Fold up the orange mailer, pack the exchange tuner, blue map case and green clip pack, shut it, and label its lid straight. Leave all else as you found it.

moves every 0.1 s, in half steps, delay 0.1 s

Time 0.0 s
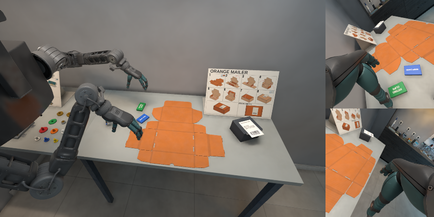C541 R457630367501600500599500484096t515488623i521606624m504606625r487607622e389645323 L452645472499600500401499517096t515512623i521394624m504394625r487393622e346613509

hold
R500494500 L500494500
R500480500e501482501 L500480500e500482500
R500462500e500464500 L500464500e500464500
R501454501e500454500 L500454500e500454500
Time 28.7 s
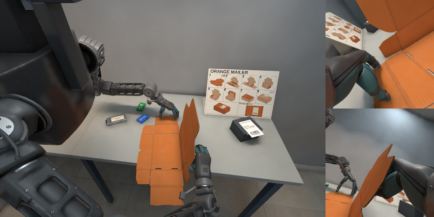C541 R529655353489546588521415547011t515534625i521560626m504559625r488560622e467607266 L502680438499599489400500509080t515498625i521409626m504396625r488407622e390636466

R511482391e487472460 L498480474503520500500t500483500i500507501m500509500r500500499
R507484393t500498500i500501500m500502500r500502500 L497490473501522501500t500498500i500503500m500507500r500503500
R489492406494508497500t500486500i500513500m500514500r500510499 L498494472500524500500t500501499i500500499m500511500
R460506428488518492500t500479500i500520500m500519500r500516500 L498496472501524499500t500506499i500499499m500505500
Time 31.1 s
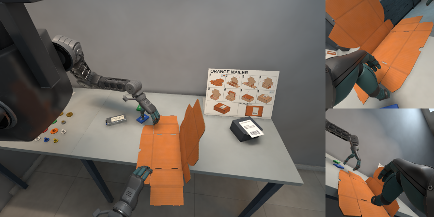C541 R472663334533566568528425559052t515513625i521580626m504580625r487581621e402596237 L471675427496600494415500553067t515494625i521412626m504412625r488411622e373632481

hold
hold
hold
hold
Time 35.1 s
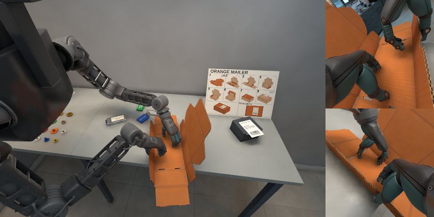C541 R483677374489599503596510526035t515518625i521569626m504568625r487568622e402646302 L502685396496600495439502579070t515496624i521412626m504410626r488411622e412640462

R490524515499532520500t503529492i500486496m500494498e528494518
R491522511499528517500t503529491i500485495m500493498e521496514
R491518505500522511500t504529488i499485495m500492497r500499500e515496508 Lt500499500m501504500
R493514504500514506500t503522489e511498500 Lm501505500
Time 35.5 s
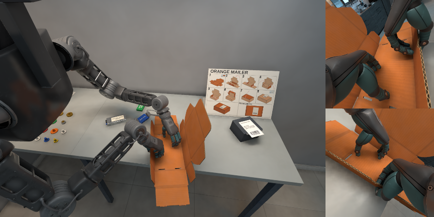C541 R481681376479597506598521506003t515540620i521556621m504561623r487565622e407645305 L502685396496600495439502579069t515495625i521412626m504410626r488411622e413640462

R494514503498510504500t504524489i499487496m500492498r500495500e510496496
R493518501498506504500i500485495m500493499r500494500e506498497 Lt501498500
R490522501500506506500t505525488i500485494m501492498r500494500
R487526501t506528486i500485494m501492498r500495500
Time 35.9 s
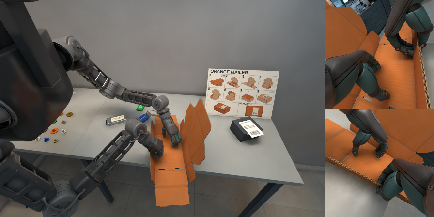C541 R481681376478597507597522500000t514540620i520554622m504558622r487559622e408644305 L502685396496600495439501579068t515496624i521412626m505412625r488411622e413640462

R484528501t505528486 Lm500504501
R484530501r501494498 Lt500497500m499503501
R483532499r501493497
R483534499
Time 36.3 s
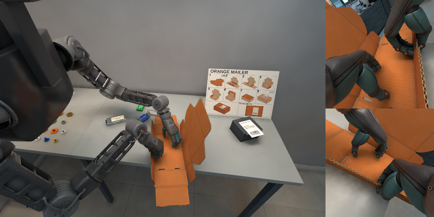C541 R482681377478597508598522499000t514540621i519552622m505556622r488556621e408645305 L502685396496600495439501580067t515494624i521412626m504413625r488411622e413640462

R482538501
L488494514498496504500
L486470526493490510500
L487460539484484512500t500501500m499500500
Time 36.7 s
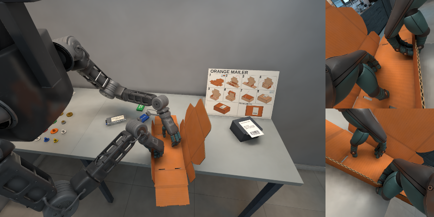C541 R482682377479597508598521499000t514539621i519551621m505555622r488555621e408645305 L501682398493599492437502578064t515493624i521412626m504415626r488411622e412640464

L490472548480480513500m500498499
L488490555478478515500m500497499
L487494556477476516500t500501500
L487494556477476516500
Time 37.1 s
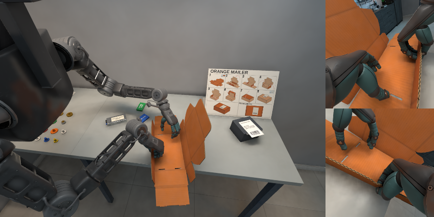C541 R482682377479597508598521499000t514539621i519551621m505555622r488555621e408645305 L500678408486596475425506566067t515494624i521412626m504412625r488411622e406640468

L487494553477476516500
L487496553475476515500
L485496555477478513500
L485496555478478515500
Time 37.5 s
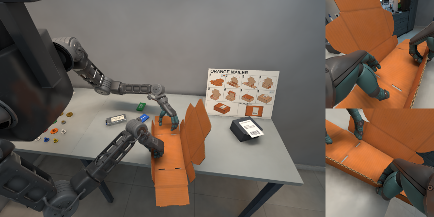C541 R482682377479597508598521499000t514539621i519551621m505555622r488555621e408645305 L498676418481588456415507551067t515494624i521412626m504412625r488411622e399639471

L487496553477476516500
L485498555477476516500
L485498555475476515500
L481498550477478513500
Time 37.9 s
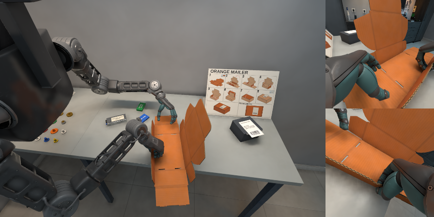C541 R482682377479597508598521499000t514539621i519551621m505555622r488555621e408645305 L497674429481577439406505535067t515494624i521412626m504412625r488411622e394639473

L473498547475478515500
L456500538474480513500e450506487
L438502527473480509500
L417506514470482506500
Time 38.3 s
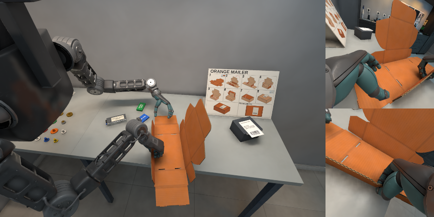C541 R482682377479597508598522499000t514539621i519551621m505555622r488555621e408644305 L489673436486562423402501519067t515494624i521412626m504412625r488411622e383640471

L402508509469482504500
L395508504469482504500
L395508502469484504500
L412506481473486503500
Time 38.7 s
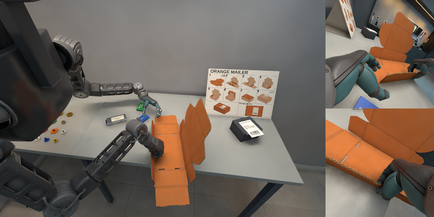C541 R482682377479597508598522499000t514539621i519551621m505555622r488555621e408644305 L472673437494546411400501507067t515494624i521412626m504412625r488411622e367640465

L437504449480490502500e436486464
L462504448489496502500e458484490
L481502474496500501500e481490504
hold
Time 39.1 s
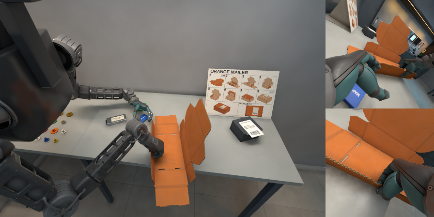C541 R482682377479597508598521499000t514539621i519551621m505555622r488555621e408645305 L461673428499534406400500501067t515494624i521412626m504412625r488411622e352637458

L496502501
hold
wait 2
L491504502
L489504502
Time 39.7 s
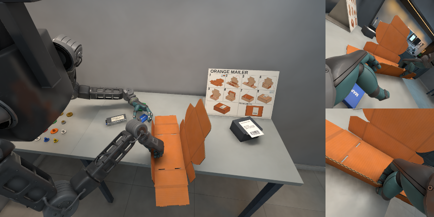C541 R482682377479597508598521499000t514539621i519551621m505555622r488555621e408645305 L461674428499534406400500502067t515494624i521412626m504412625r488411622e353637458

hold
hold
hold
R483536499t505527487i501490496m500496499r500497499 L496500498500498500500
R487536498498496507500t504522491i501493498m500497500r500498499 L496500496500496500500
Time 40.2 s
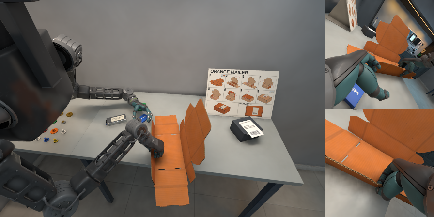C541 R482682377479597508598521499000t514539621i519551621m505555622r488555621e408645305 L461674428499534406400500501067t515494624i521412626m504412625r488411622e352637457

R490536498498494507500t504518493i501495499m500499500 L495502494500494500500
R494536497500494506500t503516494i500497500r500499500 L496502493500494500500
R497530497498494504500t503514495i500498500m500501500r500500501 L498500491500494500500e492496500
R500528497498494504500t502513496i500499501m500501501 L499500493e493492507
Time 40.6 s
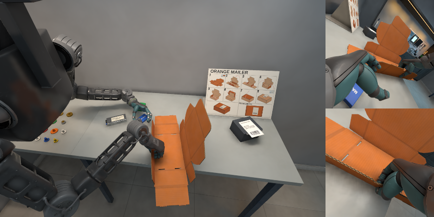C541 R483683377477597507597523502000t514538622i521551621m505554622r488554620e409644305 L461674427502534406400500498067t515494624i521412626m504412625r488411622e351636456

Rt502511496i500499500 L499500499500498500500e495494507
Rt502510497m500501501
L499502499
Rt501509497
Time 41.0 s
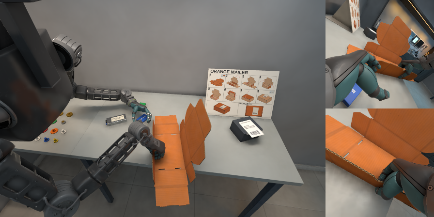C541 R483685377476597506597524504000t515538622i521552622m505554622r488554621e410644305 L461674426504534406400500496067t515494624i521412626m504412625r488411622e350635457

Rm500503502
Ri500499500 L500500500
Rt502519492i499493497m499500500r500499500 L516500494
Rt504530485i499487494m500497499r500498499 L544502486
Rt505530484i499486493m500496498 L564500481
Rt505532483i499484492m500494498r501496499 L569496483
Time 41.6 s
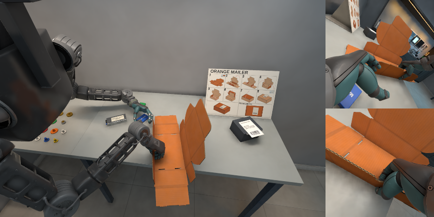C541 R483685377476597506597524504000t515539622i521552622m504554622r488553621e410644305 L466674424504534406400500496067t515494624i521412626m504412625r488411622e356639457

L563494480
L556494470
R494516497 L544496454
L529498443
